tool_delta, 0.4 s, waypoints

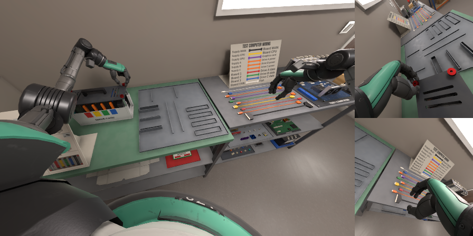R 433 336 418, 1 100 -1, 2 1 100, 28, tips 15 25 124, 24 68 125, 7 68 126, -10 40 66, -21 39 60. L -309 390 586, -1 100 1, -92 0 -40, 11, tips 15 -30 124, 24 -56 125, 6 -56 125, -10 -42 56, -22 -41 51. Base. Head 17 49. Camera 572, -1 77 64, 100 1 0

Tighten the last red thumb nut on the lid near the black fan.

R500500500t500500500i500499500m500500500r500500500l500500500 L500499499499500482506t501503500i500497500m500497500r501501501l500500501 B500500500 E500499
